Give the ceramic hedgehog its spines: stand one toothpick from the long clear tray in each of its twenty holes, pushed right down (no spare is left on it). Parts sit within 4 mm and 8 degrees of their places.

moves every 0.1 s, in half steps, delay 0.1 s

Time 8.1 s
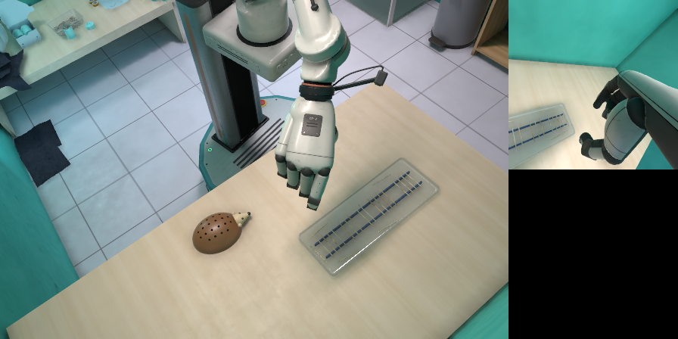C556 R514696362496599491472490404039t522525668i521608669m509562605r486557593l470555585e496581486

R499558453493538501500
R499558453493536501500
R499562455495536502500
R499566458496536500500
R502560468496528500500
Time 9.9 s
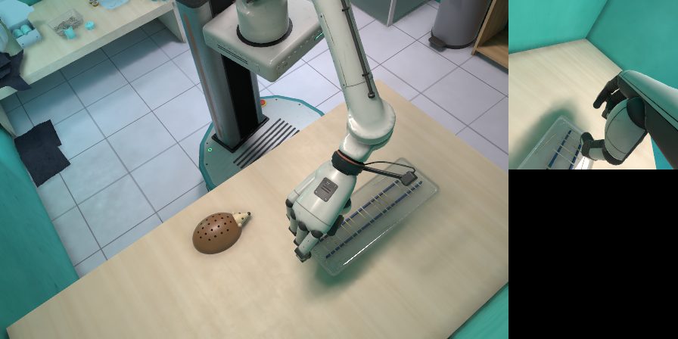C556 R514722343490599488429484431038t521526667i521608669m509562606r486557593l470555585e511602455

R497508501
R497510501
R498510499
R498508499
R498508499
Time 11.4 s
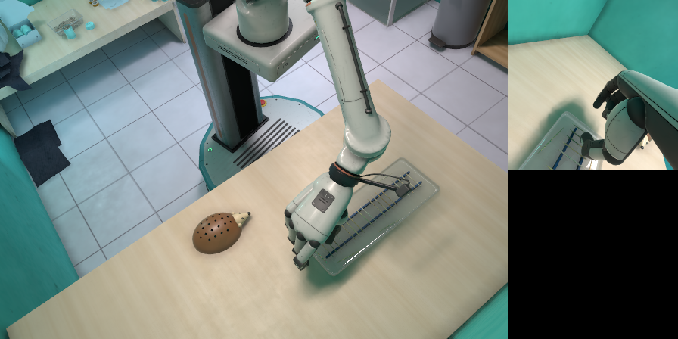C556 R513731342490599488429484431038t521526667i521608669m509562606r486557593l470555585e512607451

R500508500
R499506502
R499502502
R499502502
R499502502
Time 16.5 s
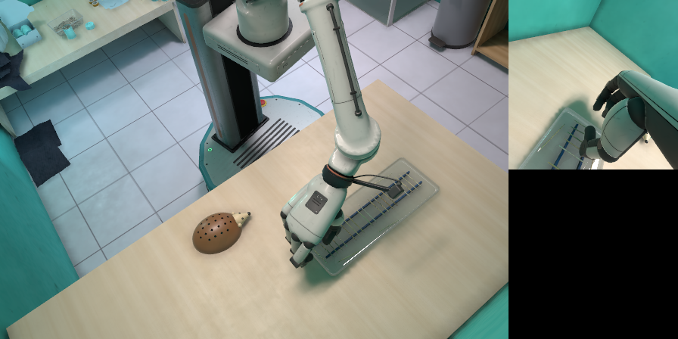C556 R513734343498600491426492433021t524535655i525594656m509562606r486557593l470555585e510606451

R501500507500500496500t500504500i500495500
R502500510501502494500t500503500i500495500
R500500509503502495500t500503500i500495500
R501502507503502495500t500503500i500495500
R501502507501502494500t500504500i501495500
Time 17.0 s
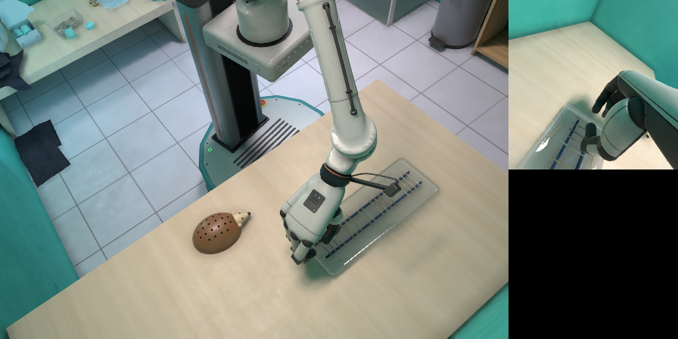C556 R514734345503600492425497434012t524541655i525587657m509562606r486557593l470555585e509605452

R503502508501502494500t500504500i501494500
R503500508t500504500i501494500
R501500507502502496500t500504500
R500502509503502495500t500504500
R500502509501502494500t500504500
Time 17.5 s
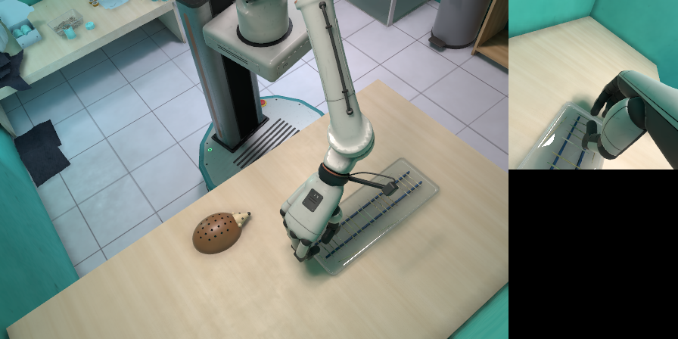C556 R515735347507599493424501436003t524547655i526580657m509562606r486557593l470555585e508604452

R503502508501500494500t500504500
R503500508503500495500t500505500
R500500509502502496500t500500499i500499499
R499500506t501503498i501495498m500500498r500500499l501501499
Rt500502500i500499500m500500499r499500500l500501500
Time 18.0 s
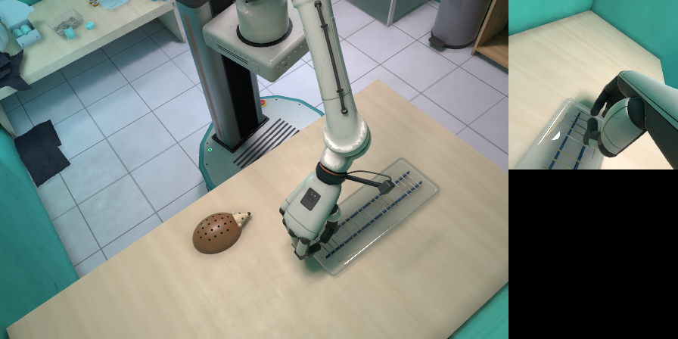C556 R515736349511599494423505437000t524552654i526580657m509562606r486557593l470555585e507604453

Rt500504499i500497498l500500499
Rt501508497i501493496m500500496r500501496l500500497
Rt500500501i500501501m500500501r500500501l501500500
R499502502501498498500i499503502
R499506502501496498500r500500503
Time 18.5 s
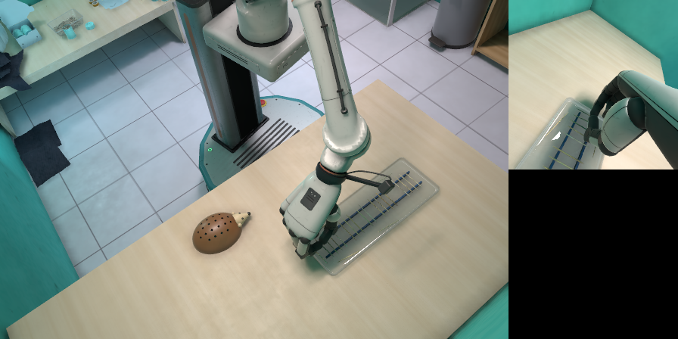C556 R516737349512599494423505436000t525556654i527576656m509562603r486557592l470556583e507604453

R498510504501496498500r500500501l500500501
R500510504500496500500
R500508504500496500500
hold
R499502502
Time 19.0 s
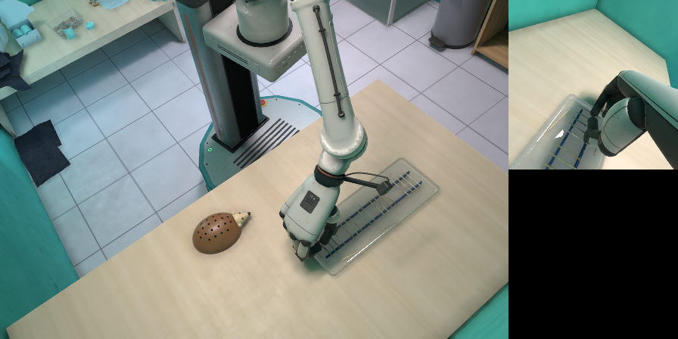C556 R516739349513599495426506434000t525554655i526579657m509562605r486557594l470556585e507604452

R499502502
R499502502
R499500502
R499502502i501500500
R499498502m499500500
hold
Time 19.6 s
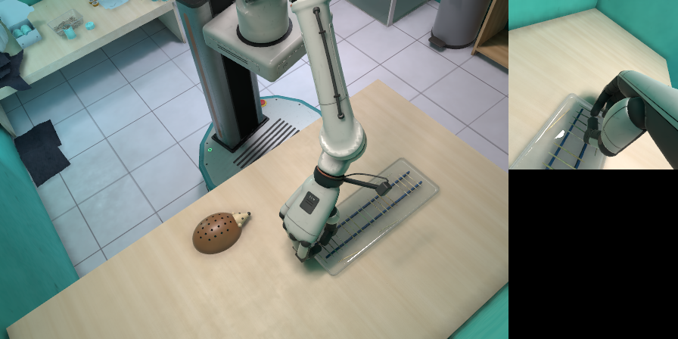C556 R516740349513599495425506434000t525554655i527578656m509562605r486557594l470556585e507605451

Ri499501501m500500501
Rm501500500
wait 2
Rt500505500i500495500
hold
Rt500501500i500498500
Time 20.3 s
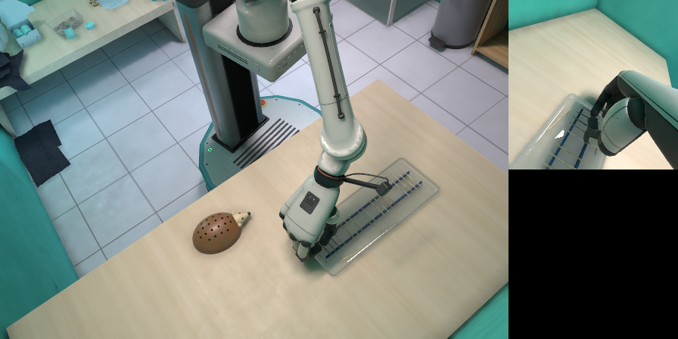C556 R516740349513599495425506434000t525556655i526577657m509562605r486557594l470556585e507605451

Rt500506497i501494497m499500499r500500498l501500499
Rt500503498i500497498m500499495r500500496l501501496
Rt501510495i502490495r500500496
Rt503517491i504484490m500500495r500500496l501500496
Rt504521488i505480487m500500495r500500496l501501497
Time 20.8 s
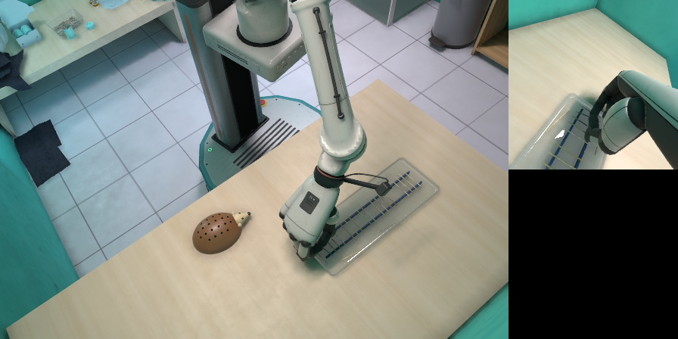C556 R516740349513599495425506434000t524558654i527574656m509561601r486557590l470556581e507605451

R499494502i504481487r500500496l501501497
R499490502t503521487i504481487m500500496r500501496l500501497
R500484500m500500496r500501496l500501497
R503480499m500500496r500501496l500501497
R507478494t503521487m500501496r500501496l500501497
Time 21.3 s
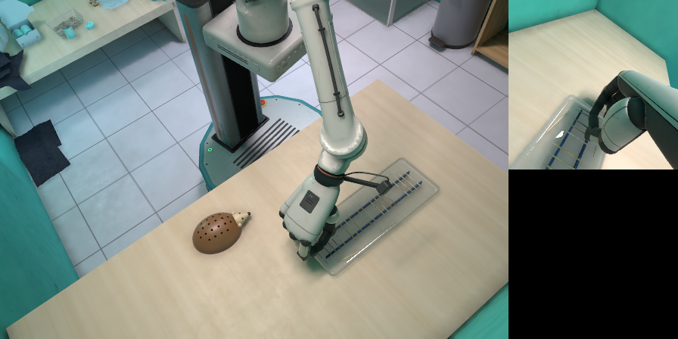C556 R516738349513599495425506434000t525559655i527574656m509561594r486558584l470558576e507604452

R509474491
R507478490m500502498r499501497l500501498
hold
Rm500502498r499502498
hold
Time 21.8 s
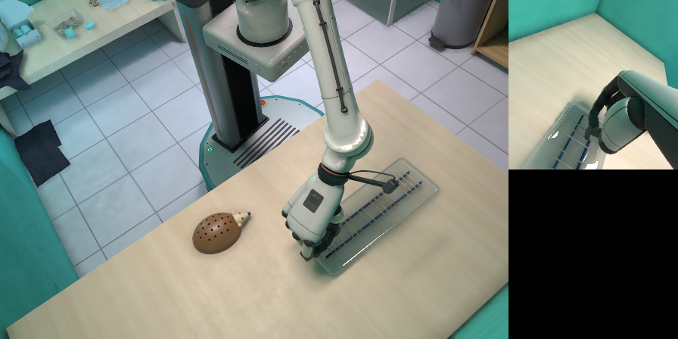C556 R517734346513599495425506434000t525559655i527574656m509563590r486559580l469559573e507603453

hold
R481476507506498505500
R460456510512496512500
R439450514517494516500
R426458517523492522500
R422462517526490525500
